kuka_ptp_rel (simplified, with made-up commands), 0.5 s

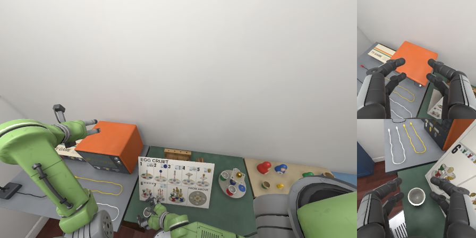R joints -66 -36 19 101 -1 -40 115, 263 141 882, 42 66 -62, 84 -54 0, 59, tips 18 -37 147, 18 37 147, -18 37 146, -18 -37 147. L joints 21 -25 84 96 59 -134 134, 506 318 1303, 76 12 -64, 15 -99 0, 46, tips 18 31 146, 18 -32 146, -18 -31 147, -18 31 146. Torso joints 825. Base. Camera 113 -12 1676, 72 -11 -69, -16 -99 0

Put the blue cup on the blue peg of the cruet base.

R: PTP_REL {A1 -0.08, A2 1.51, A3 -1.47, A4 -2.78, A5 -1.87, A6 3.11, A7 0.39}
L: GRIP(46.1)
